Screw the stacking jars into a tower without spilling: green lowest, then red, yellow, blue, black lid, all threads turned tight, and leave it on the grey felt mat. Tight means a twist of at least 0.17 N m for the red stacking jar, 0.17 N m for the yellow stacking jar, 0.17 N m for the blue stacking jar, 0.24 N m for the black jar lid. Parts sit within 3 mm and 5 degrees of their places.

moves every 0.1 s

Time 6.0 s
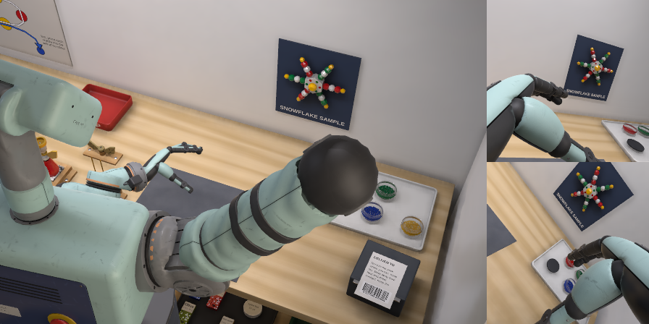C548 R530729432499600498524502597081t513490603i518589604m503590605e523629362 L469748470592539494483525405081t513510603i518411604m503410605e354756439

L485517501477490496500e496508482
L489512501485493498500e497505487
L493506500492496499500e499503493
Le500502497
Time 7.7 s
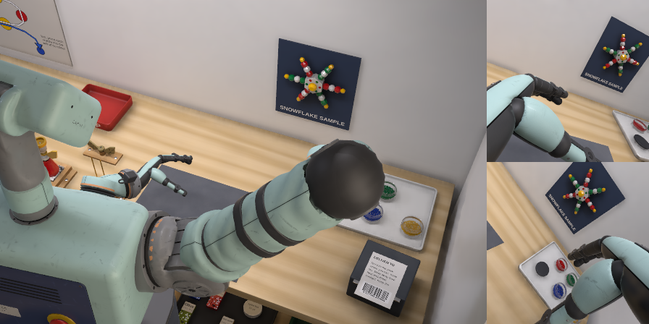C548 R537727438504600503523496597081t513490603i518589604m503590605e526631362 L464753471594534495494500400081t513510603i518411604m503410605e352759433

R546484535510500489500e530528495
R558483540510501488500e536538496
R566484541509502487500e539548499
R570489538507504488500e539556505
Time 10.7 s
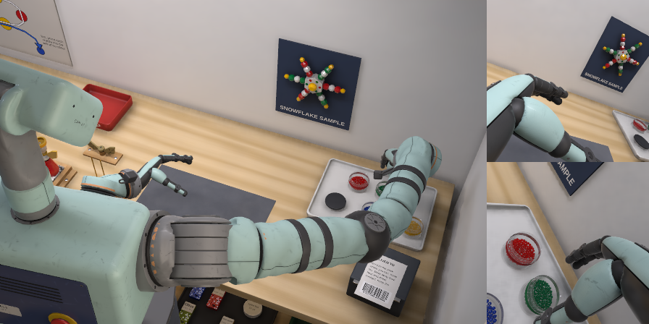C548 R584772482500600500498500600075t513496605i518582606m503585605e548713399 L464753471594534495494500400081t513510603i518411604m503410605e352758433

R499521500t500504500i500498500
R499519500i500498499
R498513499t500500499i500500499
R498506499t500516500i500489501m500493500
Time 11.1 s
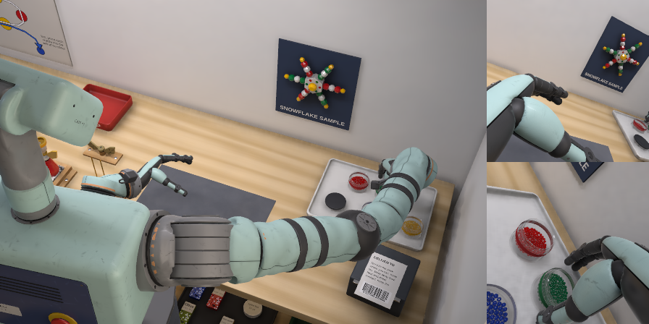C548 R584780483500600500498500600064t513502605i518578605m504580605e545717403 L464753471594534495494500400081t513510603i518411604m503410605e352758433

R499502499t500502500i500497500m500495500
R499500499t500504499i500494499m500491500
Rt500493499i500493499m500488500
Rt500499500i500497500m500494500
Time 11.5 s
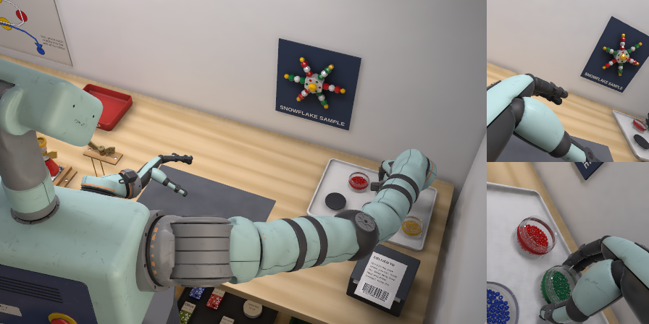C548 R584781483500600500498500600050t513506605i518568605m504568605e544718403 L464753471594534495494500400081t513510603i518411604m503410605e352758433

Rt501516498i500491499m500496499
Rt500502500i500498500m500498500
Rt500501500i500498500m500498500
Rt500514499i500488499m500493499
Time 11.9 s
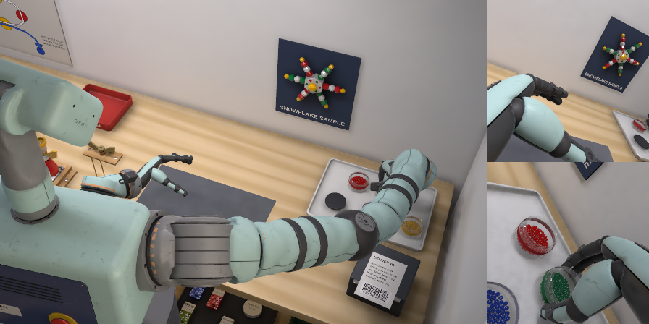C548 R584781483500600500498500600046t513508605i518566605m504567605e544718403 L464753471594534495494500400081t513510603i518411604m503410605e352758433

Rt502531493i499480495m500489497
Rt503538489i499477493m500487496
hold
Rt504538488i499475493m501485496
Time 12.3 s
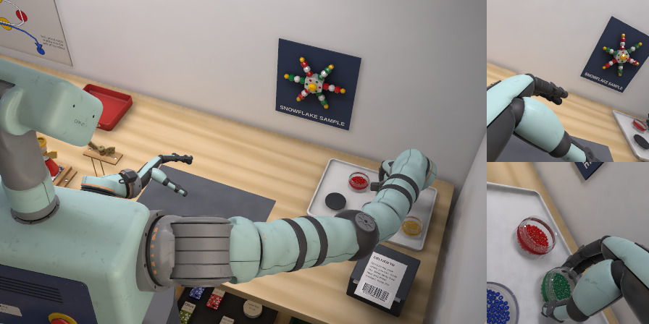C548 R584781483500600500498500600042t513511605i518564605m503565605e544718403 L464753471594534495494500400081t513510603i518411604m503410605e352758433

hold
Rt503535490i500477494m501486497
Rt502529492i500480495m500489497
Rt501524495i500484497m500490498
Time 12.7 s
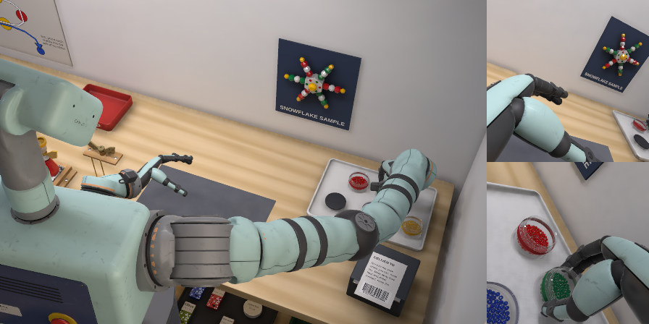C548 R584781483500600500498500600042t513510605i518564605m503565605e544718403 L464753471594534495494500400081t513510603i518411604m503410605e352758433

Rt501519497i499487498m500492499 Lm500501500
R499489499t500515498i499490499m501493499 L499507500t500495501i500505501m500505500
R499476499t500514498i499491498 L498520500
R489466498500498500500t500515498i499490498 L498534499t500496501i500505501m500505500e498504488
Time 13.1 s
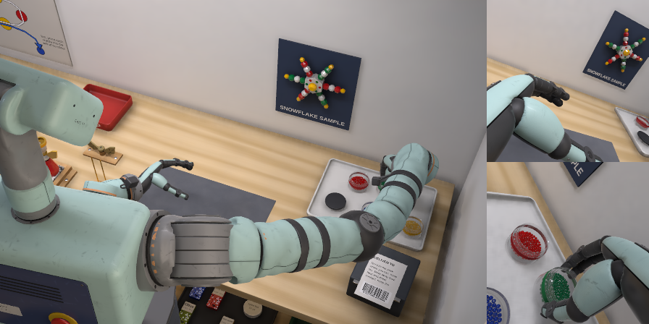C548 R583775483500600500498500600043t513509605i518564605m504565606e546716401 L464760471594534495494500400078t513506604i518416605m503415605e352759431

R472461495500496500500t501523496i499486497m500491498 L498547499499499500500t500495500i500504500m500505500e501506483
R455471492500493500500t503534491i499479495m500487496e515480469 L498546498t500489501i500507501m500503500e505507482
R441487490500490501500t503539488i499476493m500486495e510486474 L499534498500500500500t500498500i500501500m500502500
R434497489500488502500t504540488i500475493m501485496 L499520500t500490501i500506501m500505500
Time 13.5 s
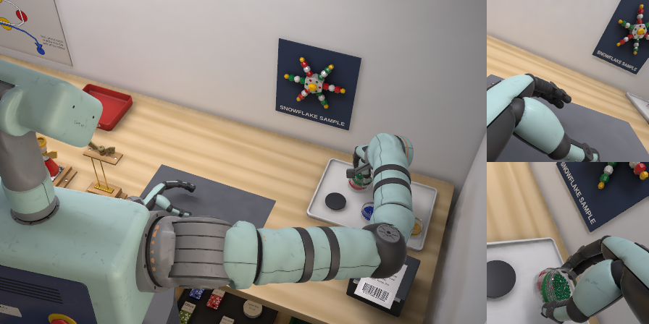C548 R562766480501600500486500599042t513510605i517564605m503565605e552707389 L464778471594534495495500400067t513499605i518421606m504419605e353762424

R432500490500488502500t503538488i500476493 L499508500t500503499i500499499m500501500
R433500490500488501500t503535490i499478494m501487496
R433499490500488501500t502530493i498482496m500489497
R432499489500488501500t502523495i499486497m500491497 Li500498500
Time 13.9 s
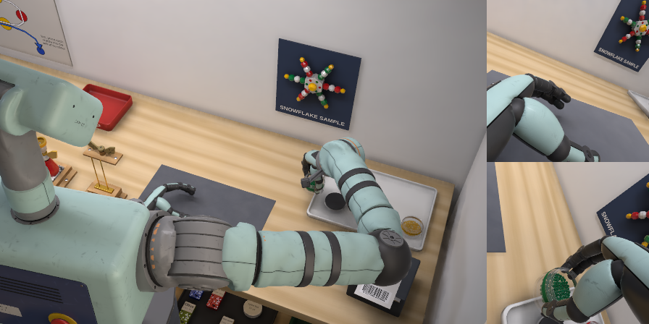C548 R533766476501600501469500595042t513510605i517564605m503565606e553706384 L464779471594534495495500400069t513501604i518420605m504420605e353762423

R432499489500488501500t501518497i500489498m500492498 Lt500501500
R432499490499488501500t501514498i500491498m500494498
R433500490499488501500i500491499
R433499490500488501500t501521497i499488498m501492498
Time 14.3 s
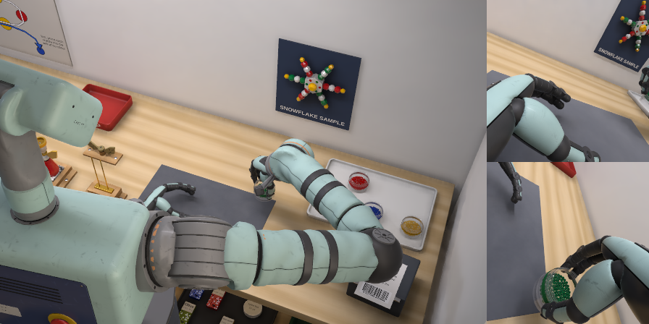C548 R504767473500600500453500588043t513509604i518564605m503565605e551711388 L464779471594534495495500400070t513502604i518419605m504420605e353762423

R433499490500489501500t502530494i499483496m501489498
R439506491500490500500t503537490i499478494m501487497
R447519492500492500500t503537489i499477493m500486496
R464526494500495501500t503535490i499478494
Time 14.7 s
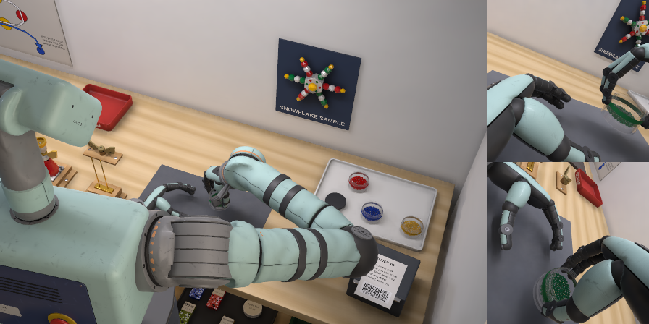C548 R479773470500600500441500581042t513510604i517564605m503565606e544722397 L464779471594534495495500400070t513502604i518419605m504420605e353762423

R484529497t503533491i499479494m500487496
R496523499t502530493i500481495m501488496
R500514498t502525495i500484496m501490497
R500505499t501520497i500487498m501492498
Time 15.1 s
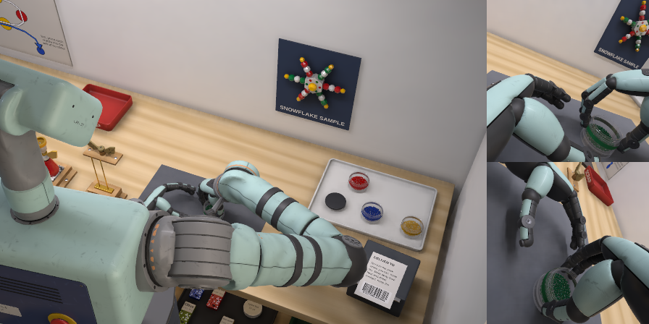C548 R477782469500600500441500580042t513509605i518564605m503565605e540729397 L464779471594534495495500400070t513502604i518419605m504420605e353762423

Rt501517498i499490498m501493498
Rt500515498i499491498
hold
Rt501524496i499487497m500492498
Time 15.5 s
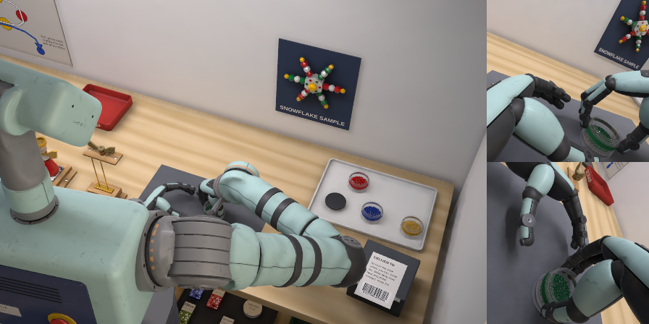C548 R477782469500600500441500580043t513508604i518564605m504564605e540729397 L464779471594534495495500400070t513502604i518419605m504420605e353762423

Rt503535491i499480495m500488497
Rt503540488i499476493m500486496
R500499499
Rt503538489
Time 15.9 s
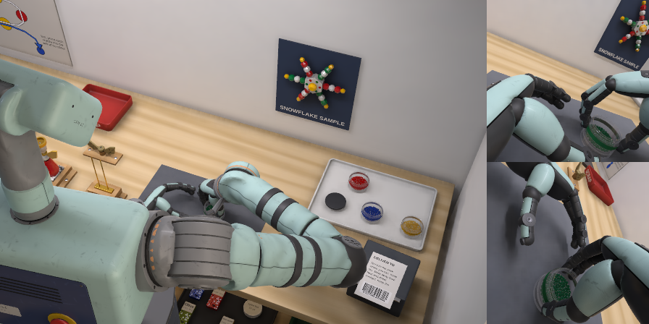C548 R477782469500600500441500580041t513510605i517563605m503564605e540729397 L464779471594534495495500400070t513502604i518419605m504420605e353762423

Rt503535490i500478494m501487496
Rt502530493i500481496m501488497
Rt501525495i500485497m501490498
Rt500519497i500488498m501492498
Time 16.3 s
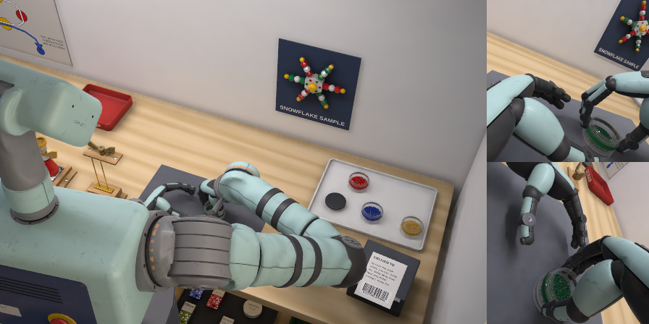C548 R478782469500600500441500580042t513509605i517564605m503565605e540729397 L464779471594534495495500400070t513502604i518419605m504420605e353762423

Rt500516498i500490498m501493498
Rt500514499i500492499m501494499
Rt501517498i500491498m501493498
Rt501525496i500486497m501491498
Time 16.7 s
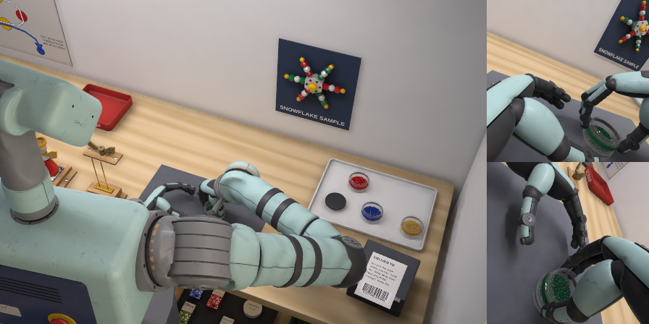C548 R478782469500600500441500580043t512508605i518563605m504565605e540729397 L464779471594534495495500400070t513502604i518419605m504420605e353762423

Rt503535490i499479494m500487496
Rt503540488i499477493m500486496
Rt503538488
Rt503536490i499478494
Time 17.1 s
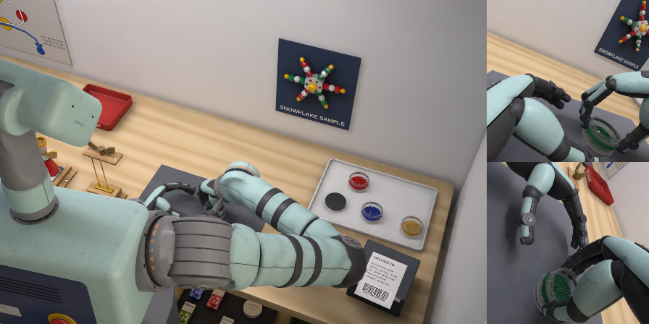C548 R478782469500600500441500580041t512510605i518563605m503565605e540729397 L464779471594534495495500400070t513502604i518419605m504420605e353762423

Rt503532492i499480495m501487497
Rt502527494i500484496m501489497
Rt501521497i500488498m501491498
Rt501516498i500491498m500493498
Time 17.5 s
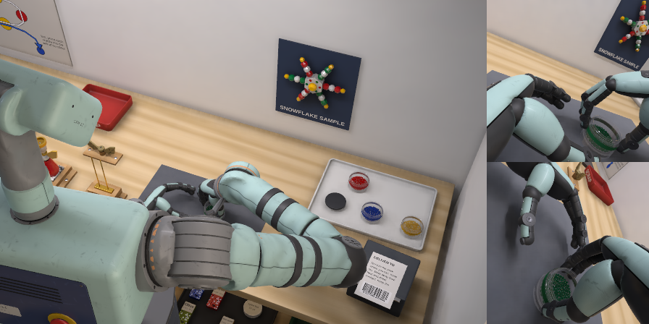C548 R478782469500600500441500580042t512509605i518563605m504565605e540729397 L464779471594534495495500400070t513502604i518419605m504420605e353762423

Rt501512499i499493499m500494499
Ri499494499
Rt501520497i499490498m501493498
Rt502530493i499483496m501489497
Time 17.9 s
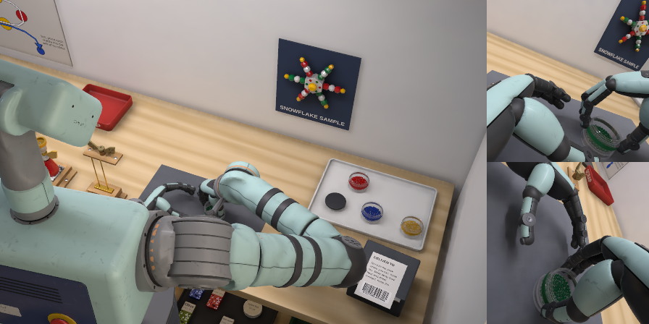C548 R477782469500600500441500580043t513509605i518563605m504565605e540729397 L464779471594534495495500400070t513502604i518419605m504420605e353762423

Rt504541487i499476493m500485495
Rm500485495
Rt503538488
Rt503535490i500478494m501486496
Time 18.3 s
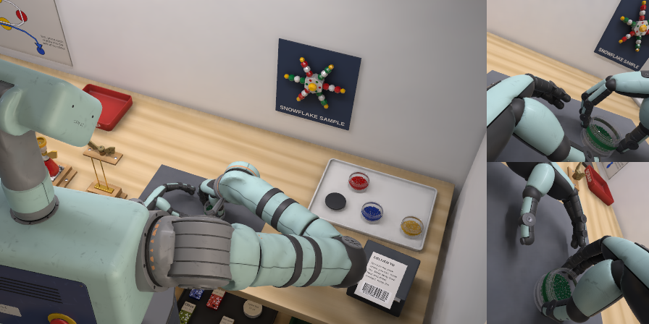C548 R478782469500600500441500580041t513510605i517563605m503565605e540729397 L464779471594534495495500400070t513502604i518419605m504420605e353762423

Rt502532492i500480495m501487496
Rt501525495i500485497m501490497
Rt500518497i500489498m501492498
Rt500513499i500492499m501494499
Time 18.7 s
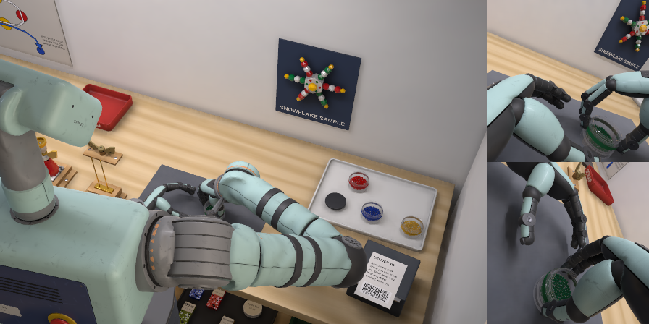C548 R478782469500600500441500580042t513509605i518564605m503565605e540729397 L464779471594534495495500400070t513502604i518419605m504420605e353762423

Rt500511499i500494499
Rt500515499i499492499
Rt501524496i499487498m500491498
Rt503535491i499480495m500487496
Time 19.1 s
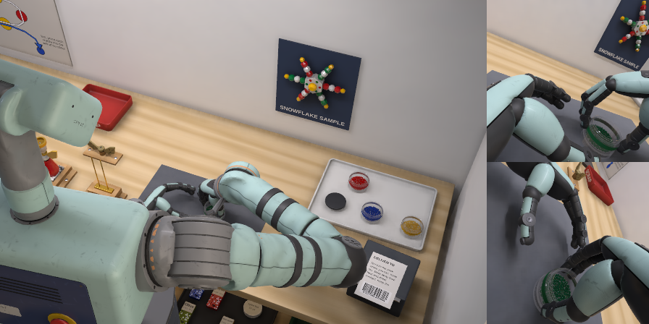C548 R477782469500600500441500580042t513509605i518563606m504565605e540729397 L464779471594534495495500400070t513502604i518419605m504420605e353762423

Rt504541487i499476492m500485495
Rt503538488i499477493
Rt503535490i499479494m501486496
Rt502532492i500481495m501488496
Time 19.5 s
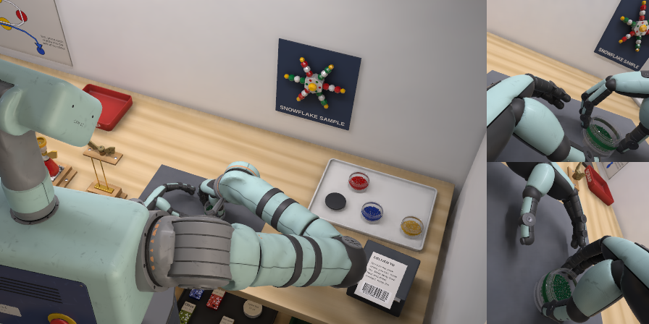C548 R478782469500600500441500580041t513510605i517563605m503565605e540729397 L464779471594534495495500400070t513502604i518419605m504420605e353762423

Rt502526494i500485496m501489497
Rt501520497i500489498m501492498
Rt501512499i499493499m500495499
Rt500503500i500498500m500499500
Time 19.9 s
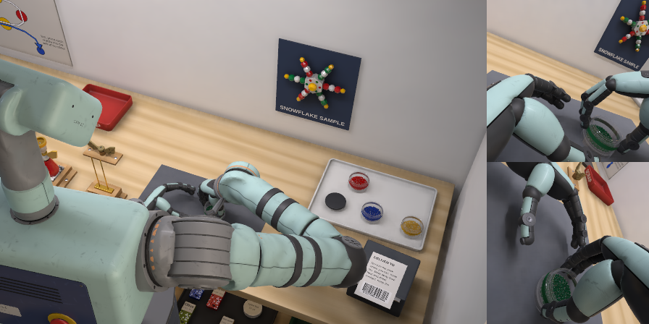C548 R477782469500600500441500580043t513508605i518563605m504565605e540729397 L464779471594534495495500400070t513502604i518419605m504420605e353762423

R499499499500499500500t500501500i500501500m500501500
Rt500499500i500501500m500502500
R499495499i500502500m500502500
R499484500t500499500i500502500m500502500
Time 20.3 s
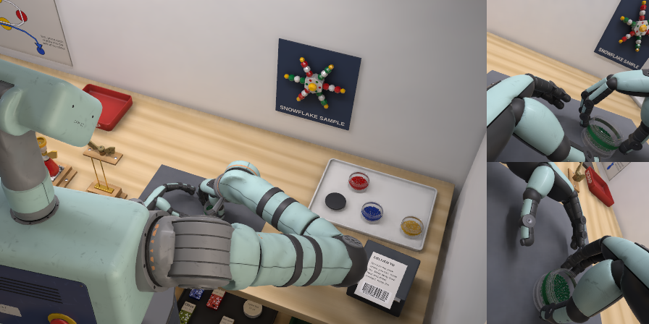C548 R477780469499600500440500580047t513507605i518566606m503567606e541729397 L464779471594534495495500400070t513502604i518419605m504420605e353762423

R504473501t500495500i500507500m500506500 L501499499
R516465503500502499500t500492500i500511500m500511500 L509501499
R530467506500505500500i500511500 L518504498
R545481511500508500500t500497500 L525507498
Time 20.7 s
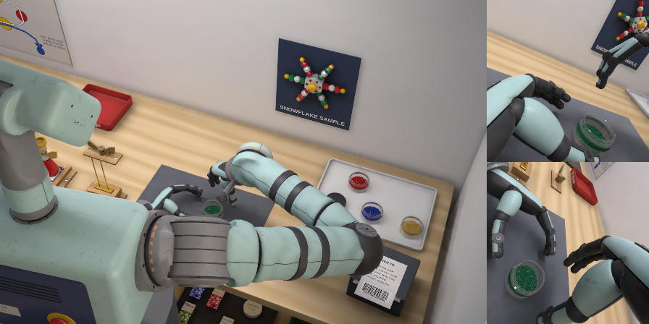C548 R487768472500600500444500583065t513499605i518577606m503577606e546719396 L470781470594534495495500400070t513502604i518419605m504420605e358763422

R556494513500509500500 L526507498
R560499514500510500500e509487485 L520505498
R559500514500510500500 L512502498
R557500514500510499500 L504500498
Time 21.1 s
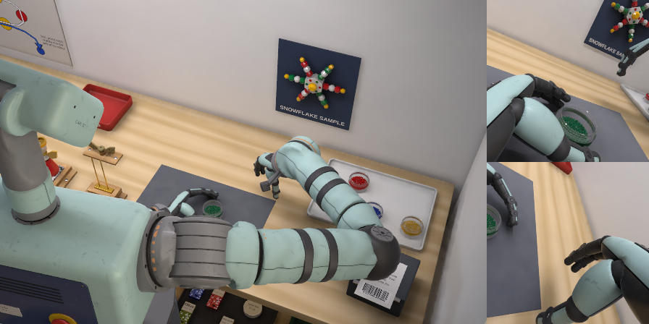C548 R514768477499600500457500590066t512499605i518578606m503578606e550712390 L478783470594534495495500400070t513502604i518419605m504420605e368763420

R558500514500510499500 L499499499
R558500514500510499500
R558500514500510499500
R558500514501510499500t500501500
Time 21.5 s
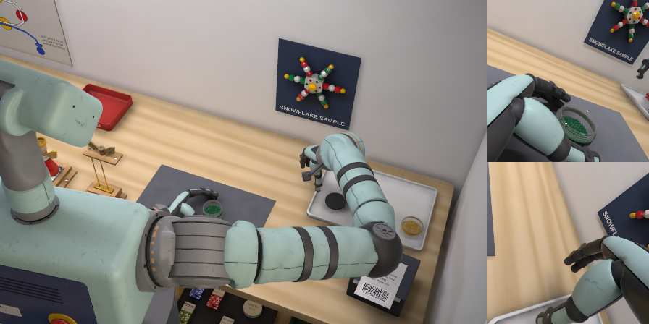C548 R540768484499600500471500596066t512499605i518578606m503578606e551710390 L478783470594534495495500400070t513502604i518419605m504420605e368763420

R558500514501510499500
R556500514500511499500
R549500512500510499500
R536500508500507499500
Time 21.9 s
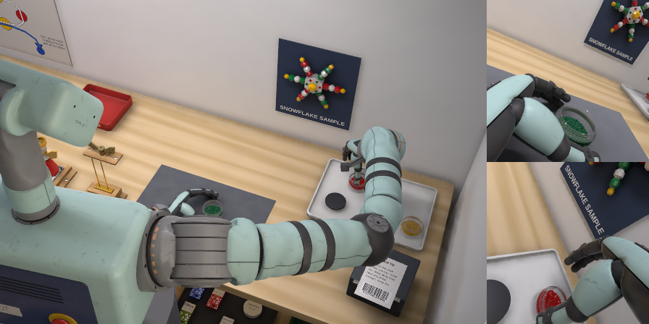C548 R564769489498600500485500599065t513500605i518578606m503578606e549712397 L478783470594534495495500400070t513502604i518419605m504420605e368763420

R522499505500505499500
R509499502
R501499500500501498500
hold
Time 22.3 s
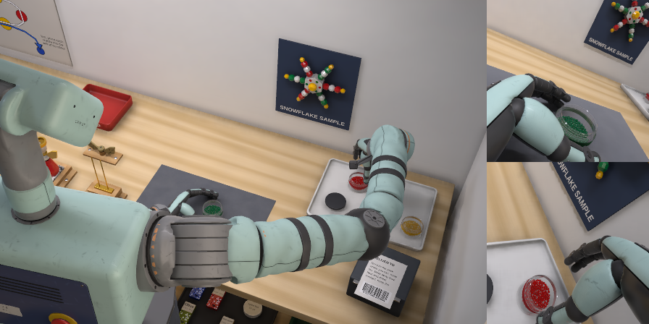C548 R569770490500600500489500599065t513500605i518578606m503578606e548712400 L478783470594534495495500400070t513502604i518419605m504420605e368763420

hold
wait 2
R499497500 L499498500
L499498501
hold
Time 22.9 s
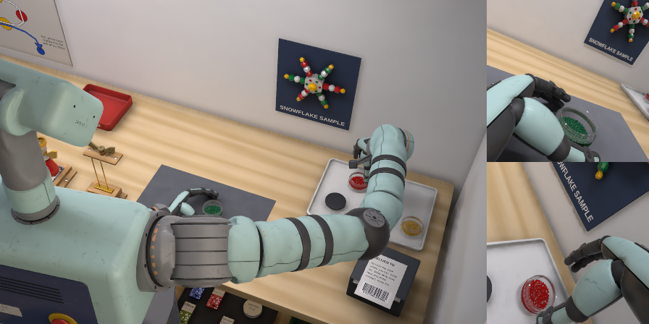C548 R569769490500600500489500599065t513500605i518578606m503578606e548712400 L478783470594534495495500400070t513502604i518419605m504420605e368763420

hold
R497506500 L497499497501500499500
R497514500 L496499495
R497519499
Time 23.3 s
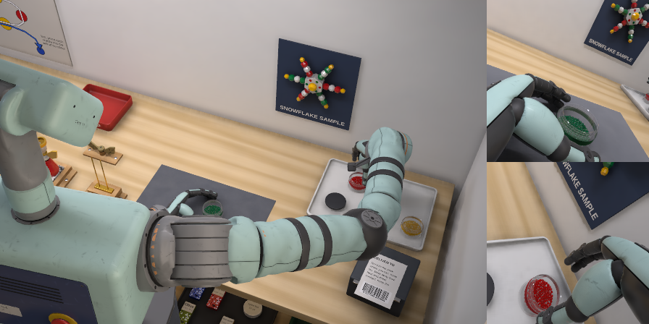C548 R568773490500600500489500599065t513500605i518578606m503578606e547714401 L477783469594534495495500400070t513502604i518419605m504420605e367764419

R497520499t500501500i500499500m500498500 Lt500496500i500503500m500503500
R498516500t500507500i500493500m500492500 L499499500t500490500i500508500m500509500
R499510500t500510500i500489500m500488500 L499500500t500487500i500512500m500512500
R499504499t500510500i500490500m500488500 Lt500487500i500511500m500512500
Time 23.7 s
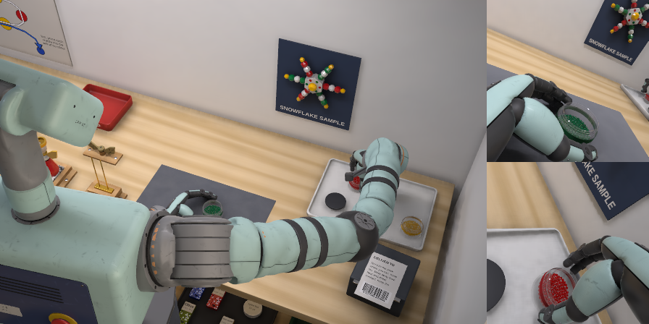C548 R568781490500600500489500599053t513506605i518572606m503571606e544718403 L477784469594534495495500400054t513494604i518427605m504427605e367764419

Rt500510500i500491500m500495500 Lt500488500i500512500m500512500
Rt500497500i500495500m500500499 L499498499t500494500i500503500m500501500
Rt500504499i500497499m500496499 Lt501479497i500510499m500505499
Rt501520497i499488498m500491498 Lt503465490i499519496m500509497
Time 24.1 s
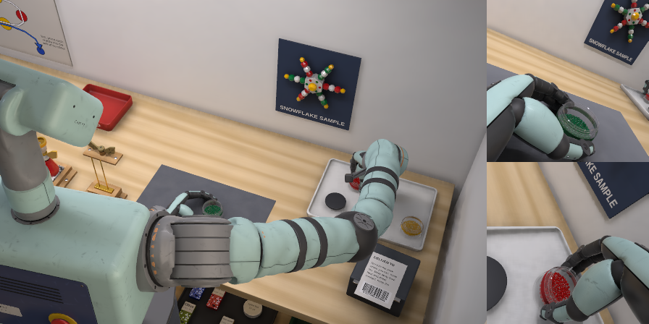C548 R568781490500600500489500599046t513508605i518566606m503567605e544718403 L477783469594534495495500400045t513489605i518432606m504431606e367764418

Rt503535491i499481495m500488497 Lt503463489i499522495m500512497
Rt503538489i499478494m500487496 Lt503462487i499526493m500516496
Rt503538488i499476493m501484496 Lt503463487
Ri499475493
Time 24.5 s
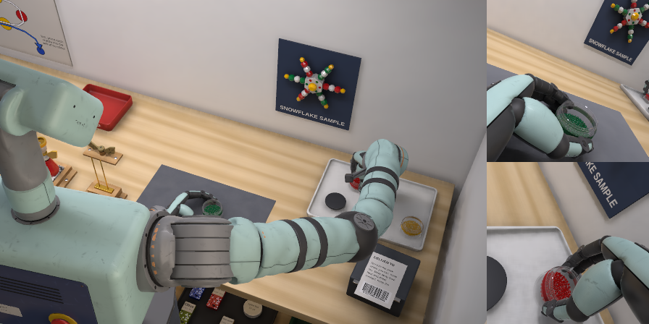C548 R568781490500600500489500599042t513511605i518565605m503566605e544718403 L477783469594534495495500400043t513487605i517432606m504432605e367764419

Rt502534490i499478494m501485496 Lm500515496
Rt501526494i500483496m501488497
Rt500520496i500487498m501490498
Rt500517497i500490498m500492498
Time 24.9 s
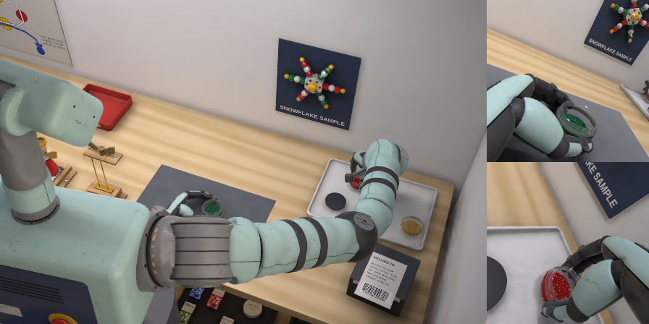C548 R568781490500600500489500599042t513510605i518564605m504566605e544718403 L477783469594534495495501400043t513488605i517432605m504432605e367764419

Rt500515498i499491499m500492499
Ri499492499
R499497499t501521497i499489498m501491498
R499489499t501526495i500485497m501489497 L499500499
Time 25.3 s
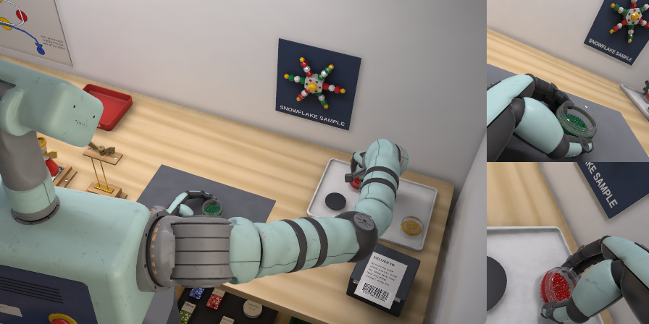C548 R568781490500600500489500599043t513509604i518565605m503565606e544718403 L477783469594534495495501400043t513488605i517432605m504432605e367764419

R497479499501499500500t502532492i500481495m501487496 L499502499
R490469497500493500500i499482496
R479463494500484500500t502528494i499485497m500489497
R461473490500473500500t502530493i499483496m500488497
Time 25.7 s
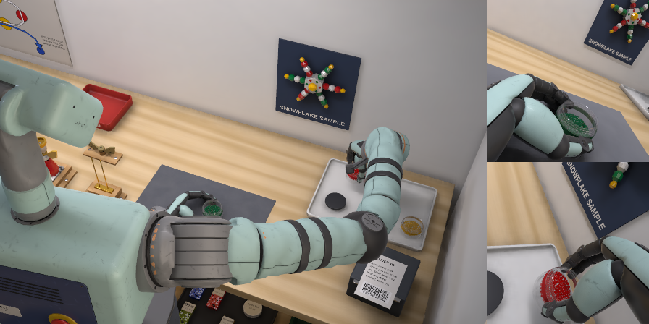C548 R565771490500600500481500598042t513510604i518564605m504565605e548713399 L477784469594534495495501400043t513488605i517433605m504432605e368764418

R446489486500465501500t502531492i499482495
R439498484500462501500t502532492m500487496
R437500484499461501500t502529493i499483496
R437500484499460501500t502528494i499484497m501488497e494506509
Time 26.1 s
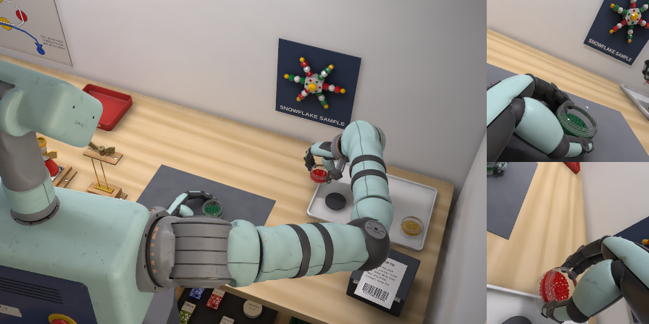C548 R542767484501600501435500576042t513510604i518564605m503565605e548715397 L477784469594534495495501400043t513488605i517433605m504432605e368764418

R437500484500460501500t502526494i499486497m501489497e493505513
R437501483499461501500t501525495m501490497
R437500483499461501500t501524495i500487497
R437501484499460501500t501524496
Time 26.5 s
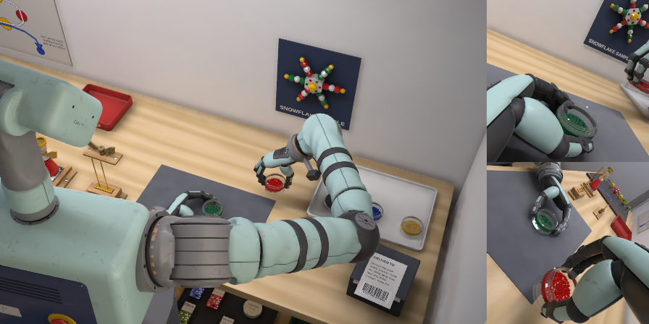C548 R515768477500600501404500526042t513510604i518564605m503565605e544718403 L477784469594534495495501400043t513488605i517433605m504432605e368764418

R437502484499460500500
R440503485500461500500
R446505486500461501500t501527494i499486497
R459505489499468501500t501529493i499485497m500489497
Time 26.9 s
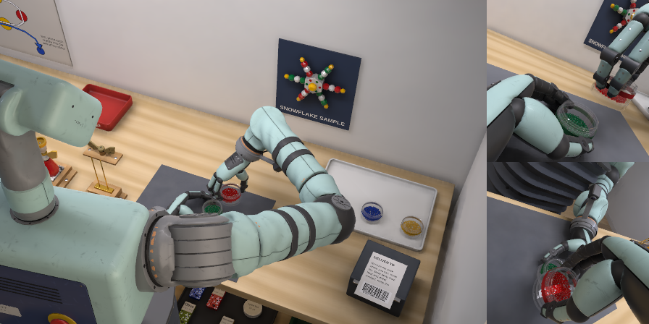C548 R486770471500600501408500460042t513509605i519564605m504565605e535721417 L477784469594534495495501400043t513488605i517433605m504432605e368764418

R472504493499477500500t502533492i499482496m500488497
R485502496500487500500t502532492i499483496
Rt502529494i499484497 Lt502462487
Rt501524496i499487498m501490498
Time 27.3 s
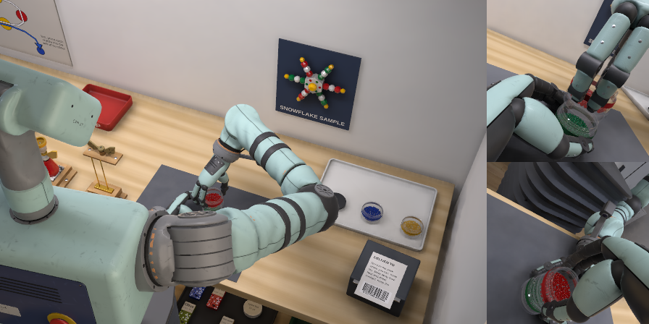C548 R478772469500600500419500441042t513510605i519564605m503565605e530722422 L477784469594534495495501400043t513488605i517433605m504432605e368764418

Rt501521497i499489498m501491498
Rt501519497i499490498
Rt501518497m500491498
Rt501519497
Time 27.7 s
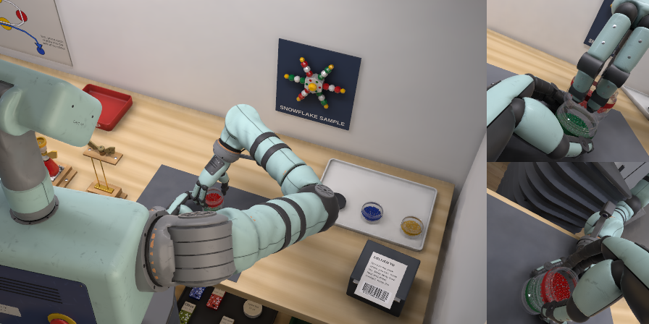C548 R479772469500600500419500441043t513509605i518564605m503565605e530722422 L477784469594534495495501400043t513488605i517433605m504432605e368764418

Rt501523496i499488498m500490498
Rt501526495i499486497m501489497
Rt501527495i499485497
hold
